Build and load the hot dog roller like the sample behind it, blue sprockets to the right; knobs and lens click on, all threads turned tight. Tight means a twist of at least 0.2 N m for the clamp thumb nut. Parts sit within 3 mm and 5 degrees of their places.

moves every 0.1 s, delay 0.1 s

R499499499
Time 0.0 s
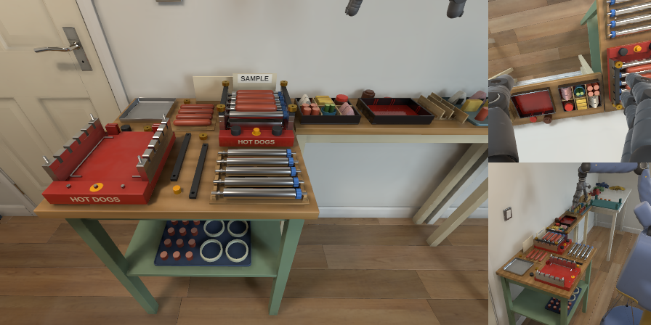C541 R577512379499600500403499525153t500408677i515590678m485590678e600432267 E515540

R498498499
R498495499e500498503
R498492499e501494502
R498488499e501490502
R499485499e501488503
R499482499e501485503
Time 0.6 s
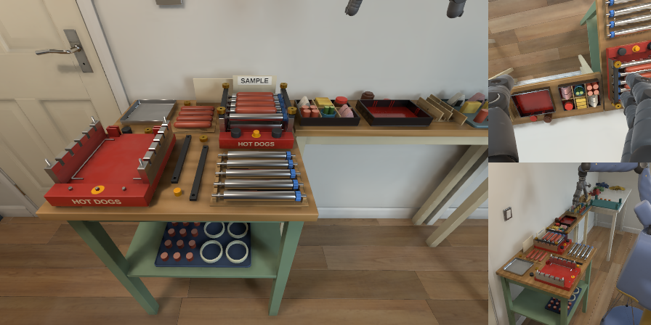C541 R577512379499600500403499525153t500408677i515590678m485590678e600432267 E515540

R499480500e501482503
R498477500e500479503
R498474499e499479502
R498472499e497478502
R499474499e498479502
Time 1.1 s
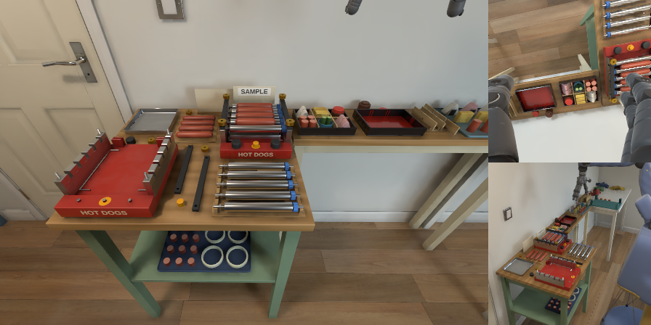C541 R577511379499600500403499525153t500408677i515590678m485590678e599432267 E515540

R499476499e499479502
R499478499e501480502
R498478499e501480503
R498478499e501480503
R498477499e501480503
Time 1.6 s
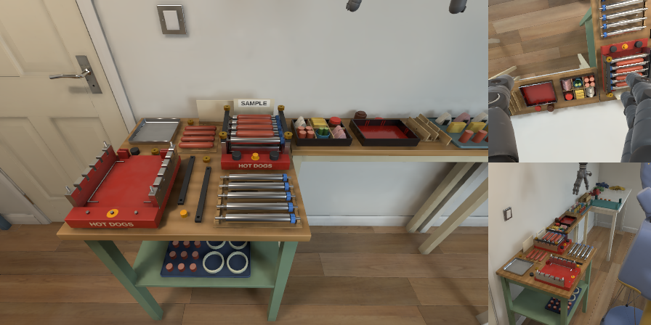C541 R577510379499600500403499525153t500408677i515590678m485590678e598431267 E515540

R499478499e502480503
R499478499e501480503
R498478499e501480503
R498476499e500479502
R498477499e501480502
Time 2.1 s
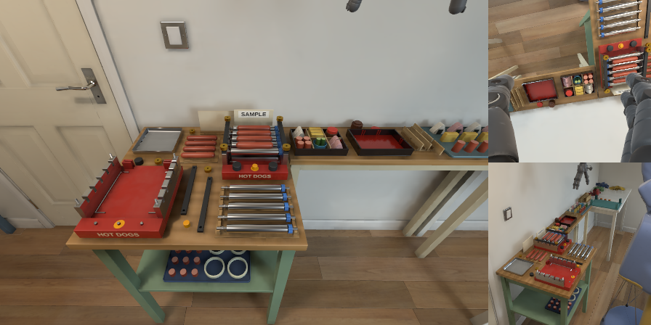C541 R577510379499600500403499525153t500408677i515590678m485590678e598431267 E515540

R498477499e500480503
R499478499e501480503
R499478499e502480503
R498477499e501480503
R498477499e500480503
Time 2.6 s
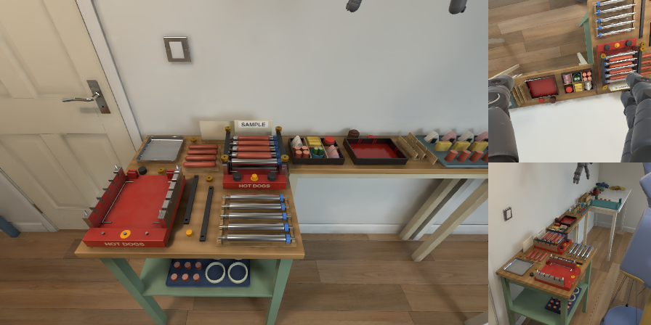C541 R577510379499600500403499525153t500408677i515590678m485590678e598431267 E515540

R498478499e501480502
R498477499e500480502
R498477499e500480503
R498478499e501481503
R498477499e501480503
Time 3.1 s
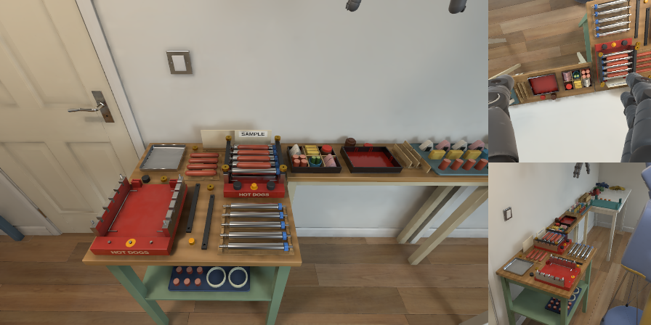C541 R577510379499600500403499525153t500408677i515590678m485590678e598431267 E515540

R499478499e502480503
R499476499e500479502
R498478498e501481503
R498478498e500481503
R498480499e501482503
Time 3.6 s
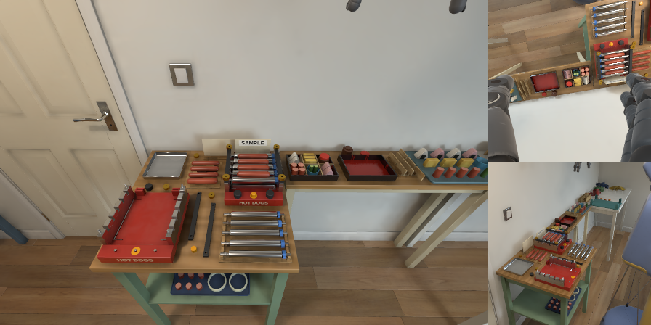C541 R577510379499600500403499525153t500408677i515590678m485590678e598431267 E515540

R498479499e501481503
R498478499e501480503
R498477499e500479503
R498476499e500480503
R498477499e501480503
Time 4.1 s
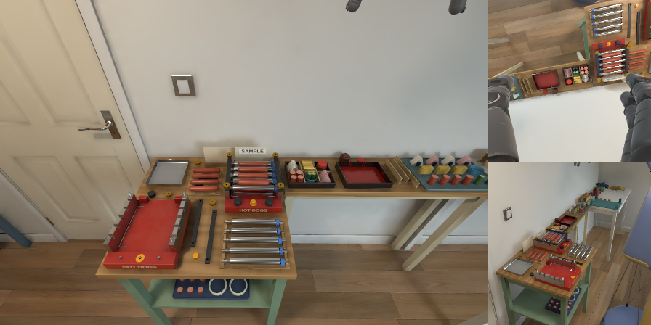C541 R577510379499600500403499525153t500408677i515590678m485590678e598430267 E515540

R498478499e501480503
R498477499e501480503
R498478499e501481503
R498480499e503481503
R498484499e506482504
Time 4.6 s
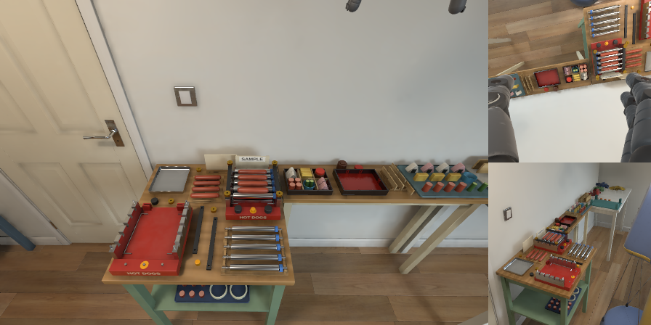C541 R577510379499600500403499525153t500408677i515590678m485590678e598431267 E515540

R498487499e505487503
R498491499e502492503
R498494498e500497502
hold
hold
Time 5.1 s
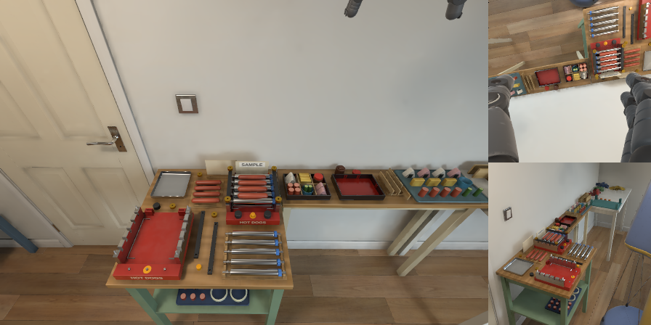C541 R577512379499600500403499525153t500408677i515590678m485590678e600432267 E515540

hold
B500501502
B498505510
B496512522
B493519535
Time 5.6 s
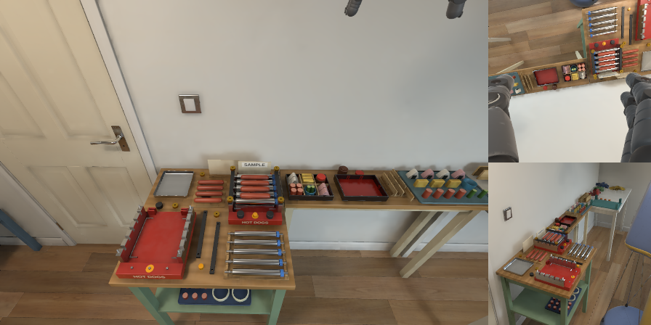C541 R577512379499600500403499525153t500408677i515590678m485590678e600432266 E515540

B491524547
R494498500 B489530558
B487534566
B485538573
B484539576
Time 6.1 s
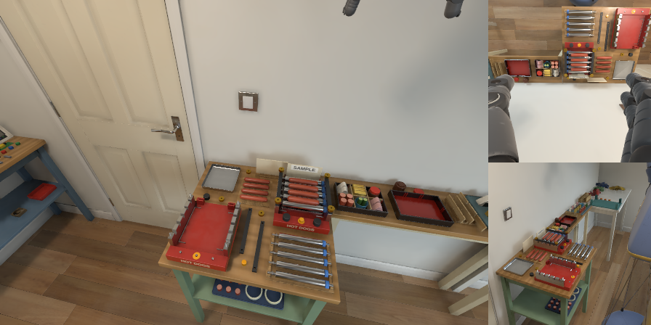C541 R576512379499600500403499525153t500408677i515590678m485590678e602432264 E515540

B484540577
B484539576
B485537572
B486534566
B489530558
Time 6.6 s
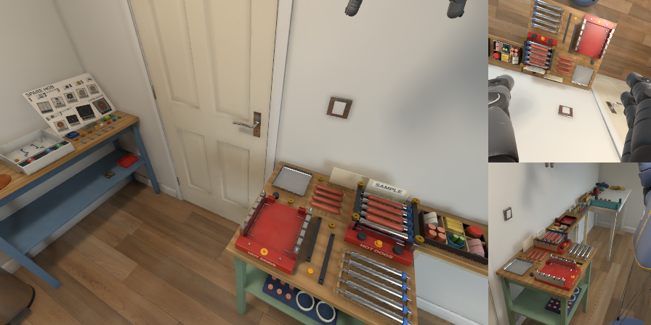C541 R577512379500600500403500525153t500408677i515590678m485590678e603432263 E515540

B491524547
B493518535
B496511522
hold
hold
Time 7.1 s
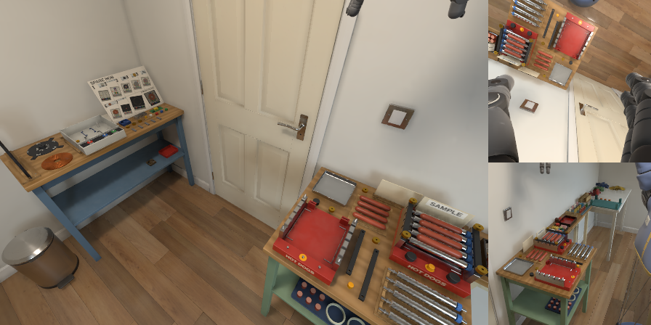C541 R578512379500600500403500525153t500408677i515590678m485590678e601432266 E515540

hold
hold
hold
R495498499
E490503
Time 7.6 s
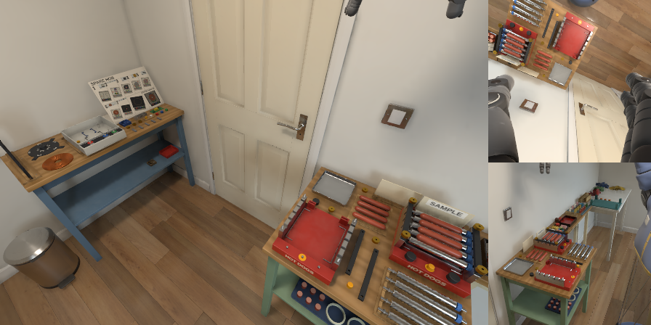C541 R577512379499600500403499525153t500408677i515590678m485590678e599432267 E515540

E464511
E431522
E403531
E392534
E401531
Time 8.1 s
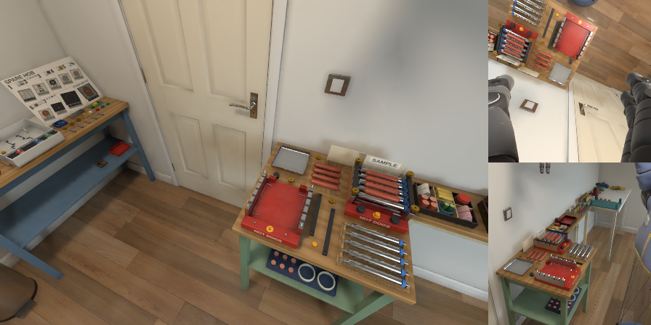C546 R531510396499600500400499497153t500408677i515590678m485590678e584430294 E498545

E431522
hold
hold
hold
hold
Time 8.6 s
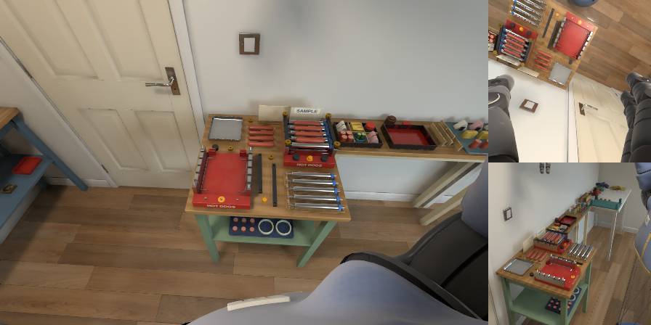C552 R481508399499600500405499468153t500408677i515590678m485590678e561428317 E481551

hold
hold
R501509497
R505521495
R510533495500499500500
R513540494
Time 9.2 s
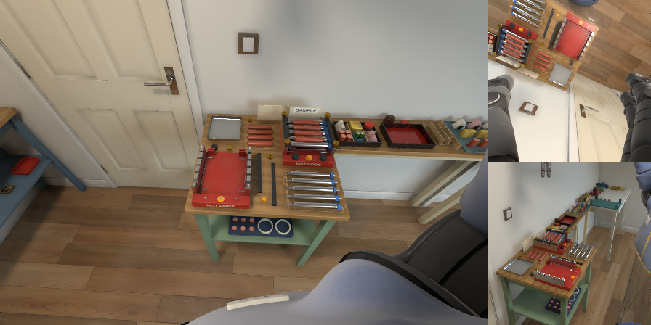C552 R482514398500600500405500468153t500408677i515590678m485590678e565430320 E481551

R514547493e532519523
R513551491500499500500e531521522
R513552491e529523523
R514552492e527524523
R514552492500499500500e529531529
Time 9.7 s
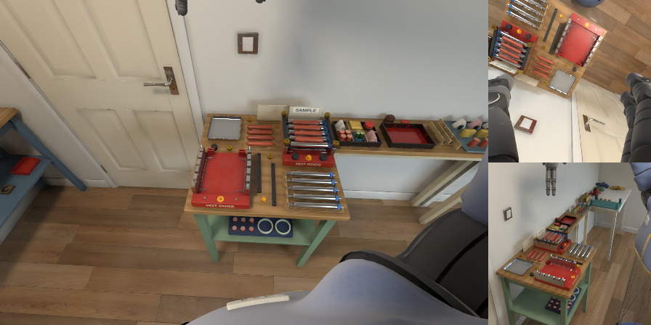C552 R488538395500600500406500466153t500408677i515590678m485590678e580439331 E481551

R514552492e530538534
R515552493500499500500e526535529
R515552492500499500500e521529522
R514552491e518526519
R513552491e520535524
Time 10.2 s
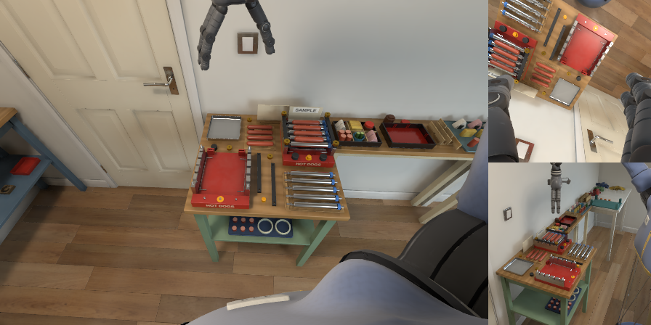C552 R497569391500600500406500465153t500408677i515590678m485590678e593455344 E481551

R514551492500499500500e522542528
R515553493e520540525
R515553493500499500500e515532519
R515552492501499500500e512529515
R514552491e511529515
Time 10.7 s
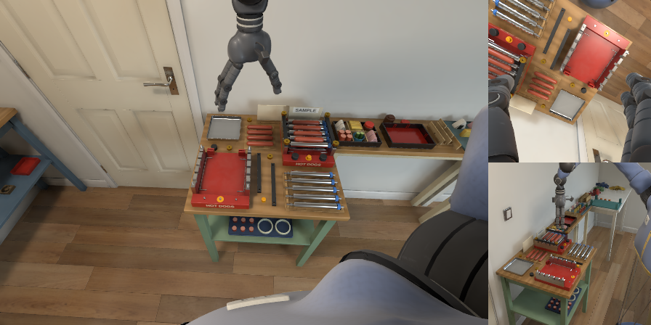C552 R505598388500600499407500464153t500408677i515590678m485590678e601472355 E481551

R514552492500499500500e510531516
R514552492e509531515
R514552493500499500500e510530514
R514552493e509532514
R514550492501499500500
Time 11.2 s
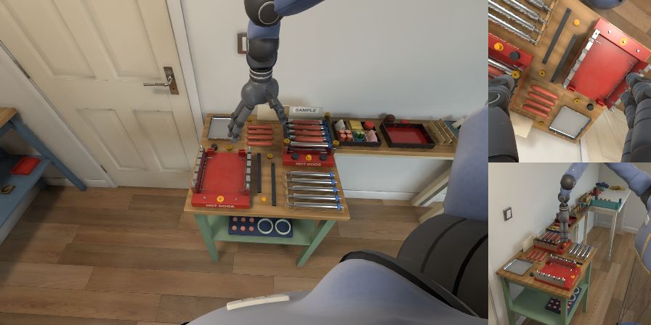C552 R512624385500600499407500462153t500408677i515590678m485590678e605487364 E481551

R512544492e515543514
R510537494e521552513
R508528496500499501500e521547508
R506519497e517537504
R502507497501500500500e510522502
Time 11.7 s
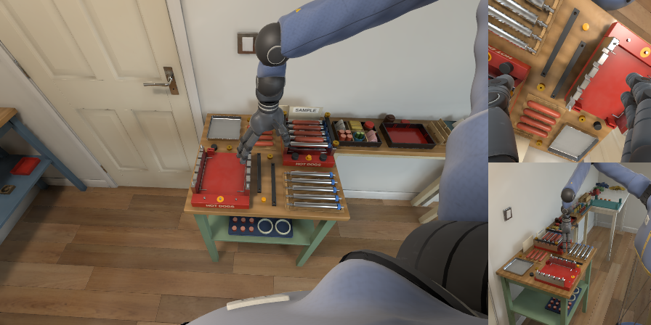C552 R518648382500600499408499461153t500408677i515590678m485590678e611509370 E481551

R500501497
hold
hold
hold
hold
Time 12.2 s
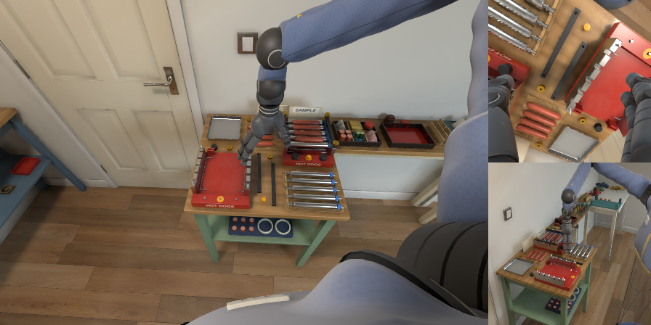C552 R519649381500600500408500461153t500408677i515590678m485590678e614514371 E481551

R499498499
R498497498
hold
hold
hold
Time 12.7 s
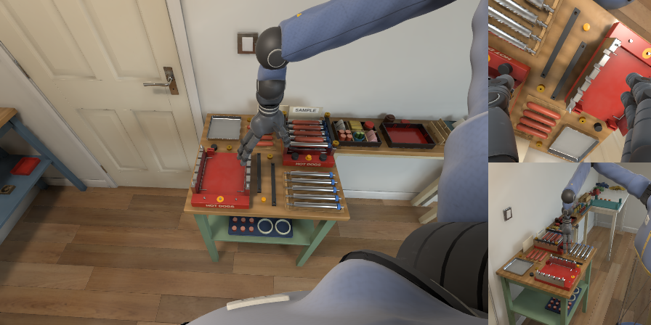C552 R518649381500600500408500461153t500408677i515590678m485590678e613514371 E481551

R500491498t500508500i500492500m500492500
R500483497500499500500t500512500i500488500m500488500
R499482493500496500500t500511500i500489500m500489500
R499487488500494500500t500509499i500490499m500490499
R499492486500493500500t500507500i500489500m500489500
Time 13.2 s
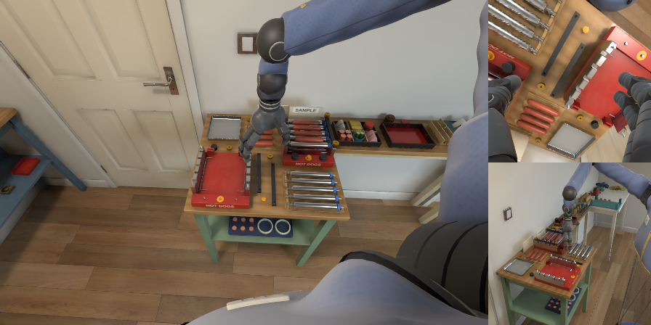C552 R518643380500600500409500458136t500420677i515578679m485578679e615511369 E481551

R500497486500493500500t500506500i500489500m500489500
R500500485500492499500t500506500i500488500m500488500e501500500
R500502485500492499500t500507500i500489500m500489500
R500504485499493500500t500507500i500489500m500489500
R500506485499493500500t500508500i500489500m500489500
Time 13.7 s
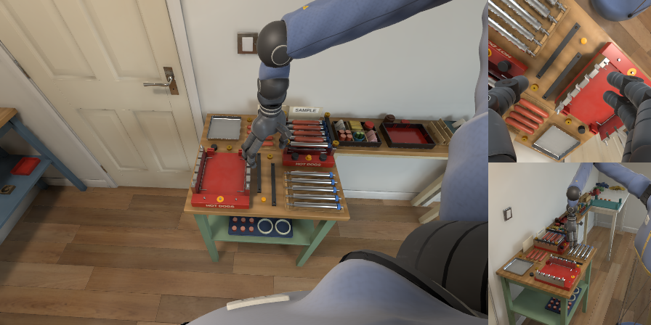C552 R519643373500600500416500445108t500431677i515561678m485561678e615510369 E481551

R500507486500492500500t500508500i500488500m500488500e500504501
R499509486500492500500t500509500i500488500m500488500e500506502
R499511485500493500500t500509500i500488500m500488500e503518504
R500514486500493500500t500510500i500488500m500488500e506528505
R500516487500493500500t500509500i500488500m500488500
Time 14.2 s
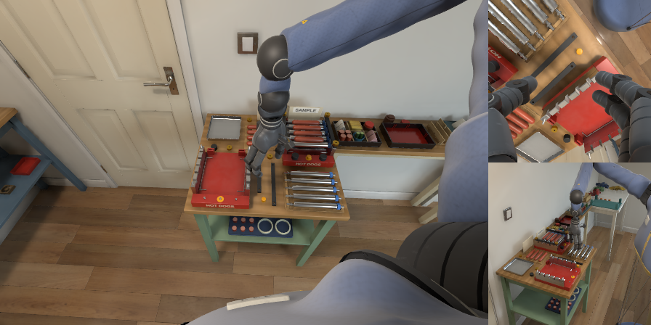C552 R519649366500600500424500435078t500443677i515544678m485544678e614514371 E481551

R500518488500494500500t500510500i500488500m500488500
R500518488500495500500t500511500i500487500m500487500
R500518490500495500500t500512500i500487500m500487500
R499519491500496500500t500512500i500489500m500489500
R499520493500497500500t500513500i500494500m500494500
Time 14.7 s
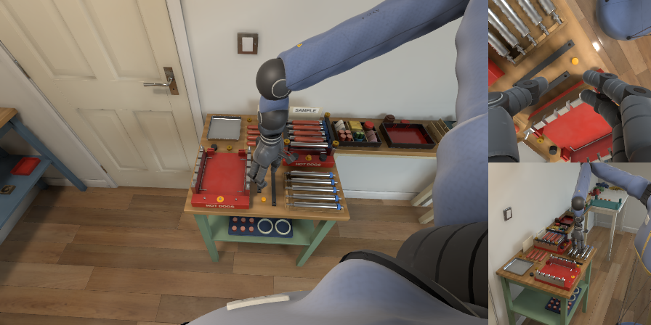C552 R519659360500600500432500427044t500459677i515526678m485526678e613523374 E481551

R500520494500497500500t500513500i500496500m500496500e503523503
R500519494t500513500e510531501
R500520495500498501500t500504499i500495499m500495499
R500520496t500513495i500489496m500489496
R499519497501499500500t500503500i500501500m500501500
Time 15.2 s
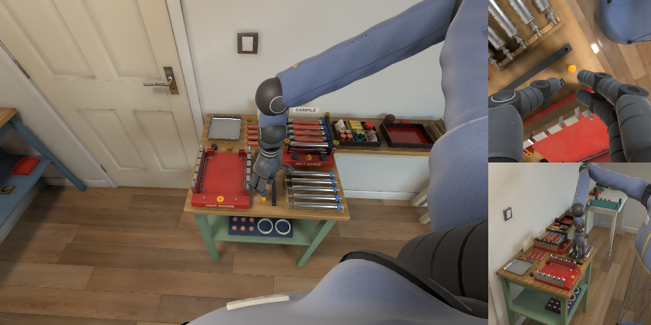C552 R519670358500600499435499424021t500475677i515519678m485519678e613535376 E481551

R499519497501499500500t500502501i500503501m500503501
R499517498i500506502
R500513498
R500507498500500500500m500501500
R499501498
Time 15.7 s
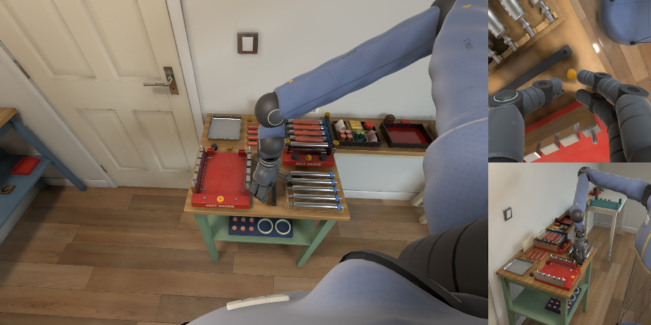C552 R519680357500600500436500423019t500478677i515520678m485519678e611542377 E481551

hold
hold
hold
hold
R500504499e500501500
R500510499
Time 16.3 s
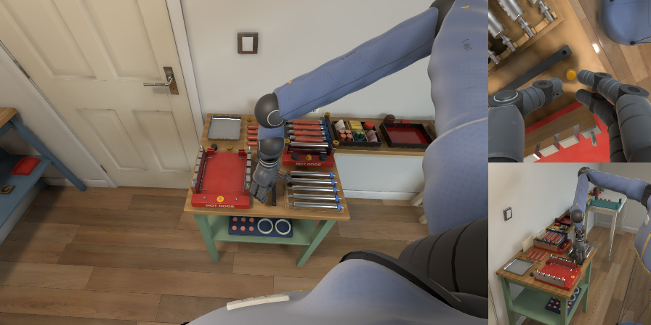C552 R519680357500600500436500423019t500478677i515520678m485520678e611543377 E481551

R500513499
R500512499
R499509499
R499508498
R500508498
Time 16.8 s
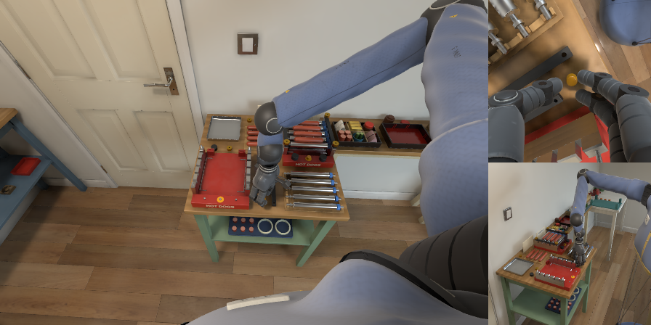C552 R519687357500600500436500423019t500478677i515520678m485520678e610547378 E481551

R500507499
R499507500
R499506499e506512498
Re507510498
R500501498
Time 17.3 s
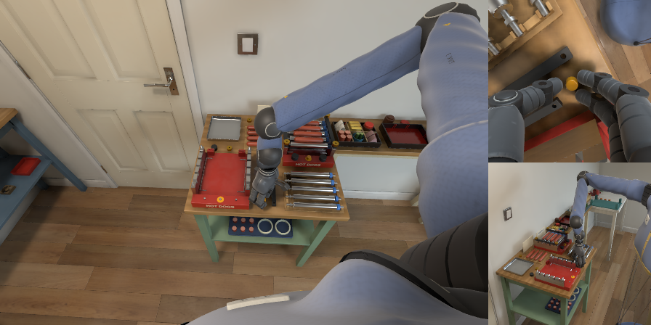C552 R519691358500600500436500423019t500478677i515520678m485520678e610551378 E481551

hold
hold
R500500498
R500499498m500501500
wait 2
Rt500505500i500495500m500496500
hold
Rt500505500i500495500m500495500
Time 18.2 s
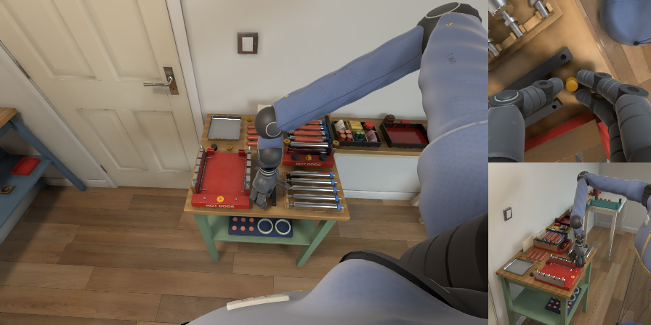C552 R519690357500600500436500423016t500481677i515518678m485519678e610551378 E481551

R499499499t500505500i500495500m500495500
Rt500505500i500495500m500495500
Rt500505500i500495500m500495500
Rt500501500i500499500m500499500
Rt500504498i500497499m500498499
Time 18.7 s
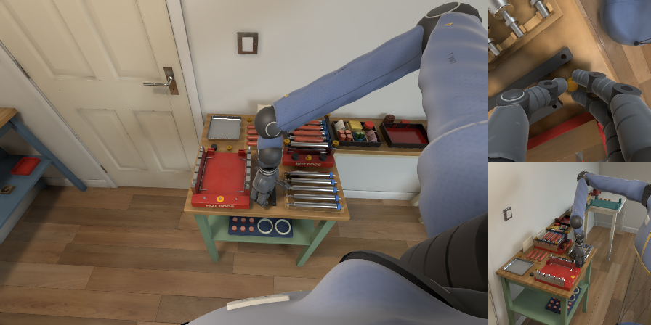C552 R519690358500600500436500423005t500485677i515512679m485513679e610551378 E481551

Rt500507496i500495497m500495497
Rt500510496i500493497m500493497
R499493499
R500483499
R499470499m500493497
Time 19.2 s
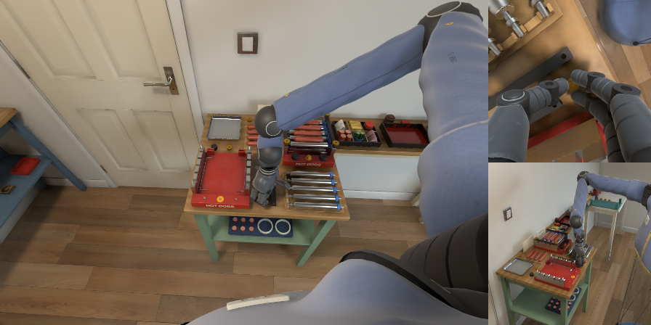C552 R519690357500600500436500423002t500487676i515511678m485513678e610551378 E481551

R497459498
R493452498e502469497
R489449498
R480450498
R469455497500501499500
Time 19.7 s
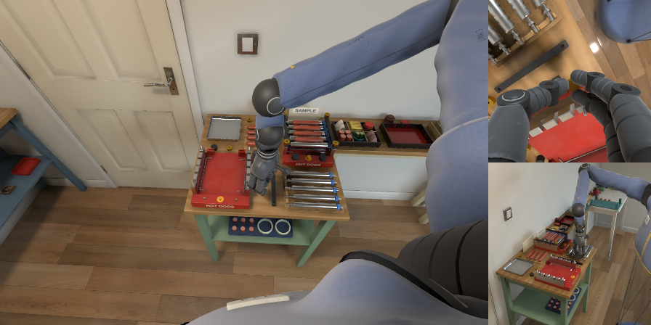C552 R516666357499600500436500423002t500487676i515510678m485513678e612537377 E481551

R458469496e459478513
R450488494500502500500e447490516
R448507494500502500500e445504518
R449519494e445515517
R455525495500501500500e452521514
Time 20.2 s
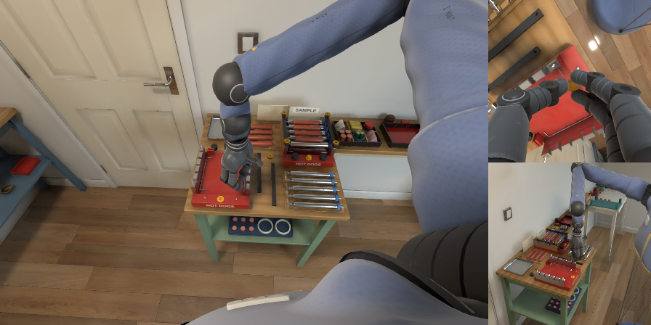C552 R493658355501600500434500425002t500487676i515510678m485513678e589529384 E481551

R464526495e462523510
R474522496500501501500e474519506
R484517497
R491511498
hold
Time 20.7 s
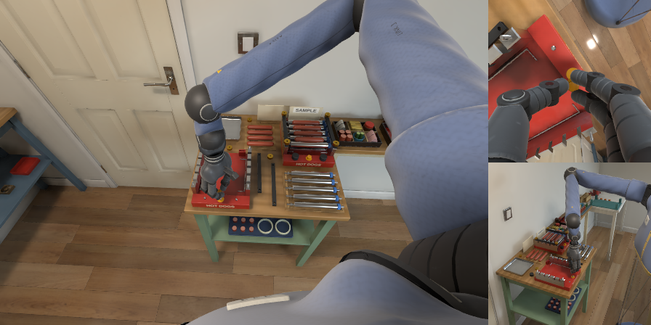C552 R479670354501600500433500426002t500487676i515510678m485513678e568537389 E481551

hold
hold
R500504498
R500510498
R501512498
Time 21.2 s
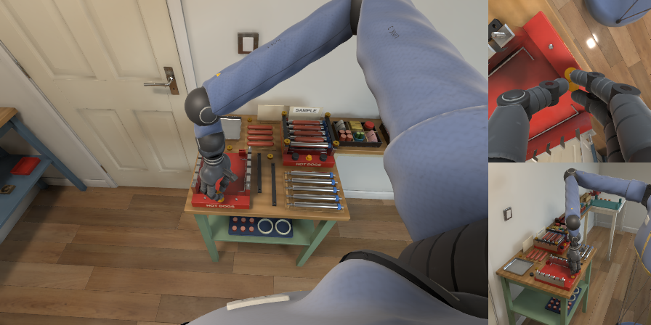C552 R478672354500600500433500426002t500487676i515510678m485513678e567539389 E481551

R501510499
R500508498
R500506498
R500505498
R499505499
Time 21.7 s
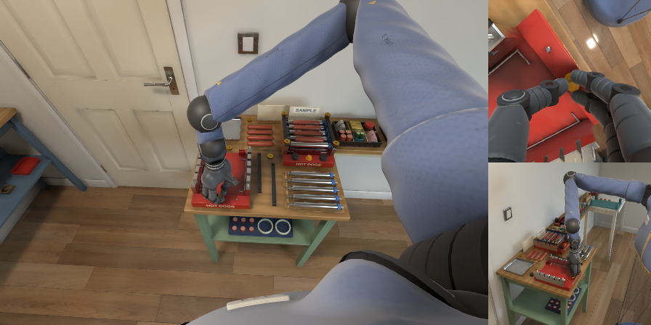C552 R478677354500600500433500426002t500487676i515510678m485513678e567544390 E481551

R499505499
R499504499
R499503499
hold
hold
